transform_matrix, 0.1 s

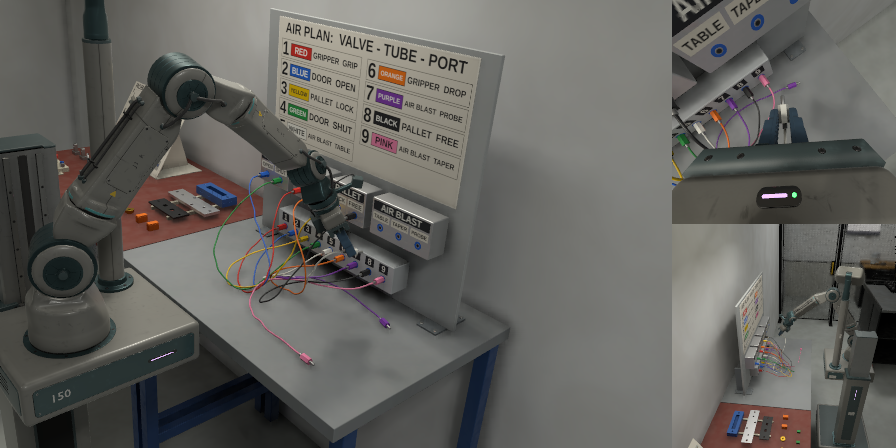R 214 590 1045, 28 42 -86, 85 -53 1, 15. Base. Camera 1134 -387 1686, -65 65 -40, 68 73 8
matrix: 0.458 0.845 0.276 0.214 0.733 -0.534 0.420 0.590 0.503 0.010 -0.864 1.045; gripper: 0.015
base: 0.000 0.000 0.000

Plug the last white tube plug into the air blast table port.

matrix: 0.334 0.922 0.196 0.206 0.797 -0.387 0.463 0.588 0.503 0.002 -0.864 1.068; gripper: 0.000
